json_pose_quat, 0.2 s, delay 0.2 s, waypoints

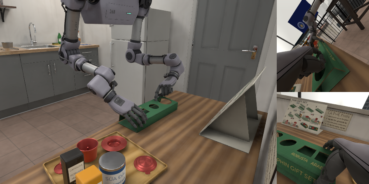R 311 -160 37, 13 43 -89, 99 1 16, 96, tips 15 -15 120, 27 111 120, 5 115 120, -17 113 118, -40 103 103. L 315 107 49, 21 -26 -94, 14 96 -24, 0, tips 33 -78 95, 26 -109 121, 5 -40 64, -11 -38 59, -27 -36 55. Base. Camera 789 -737 435, -58 74 -34, 78 63 3
{"right": {"position": [0.311, -0.160, 0.037], "rotation": [0.101, -0.671, -0.705, -0.206], "gripper": 0.096, "thumb": [0.015, -0.015, 0.120], "index": [0.027, 0.111, 0.120], "middle": [0.005, 0.115, 0.120], "ring": [-0.017, 0.113, 0.118], "little": [-0.040, 0.103, 0.103]}, "left": {"position": [0.315, 0.107, 0.049], "rotation": [0.115, 0.059, 0.983, -0.127], "gripper": 0.000, "thumb": [0.033, -0.078, 0.095], "index": [0.026, -0.109, 0.121], "middle": [0.005, -0.040, 0.064], "ring": [-0.011, -0.038, 0.059], "little": [-0.027, -0.036, 0.055]}, "base": [0.000, 0.000, 0.000]}

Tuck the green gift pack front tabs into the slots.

{"right": {"position": [0.310, -0.160, 0.032], "rotation": [0.077, -0.664, -0.708, -0.226], "thumb": [0.015, -0.007, 0.123], "index": [0.027, 0.106, 0.122], "middle": [0.005, 0.112, 0.121], "ring": [-0.017, 0.112, 0.118], "little": [-0.041, 0.105, 0.101]}, "left": {"position": [0.309, 0.108, 0.045], "rotation": [0.115, 0.060, 0.983, -0.128], "index": [0.026, -0.108, 0.122], "ring": [-0.011, -0.038, 0.058], "little": [-0.027, -0.036, 0.056]}}
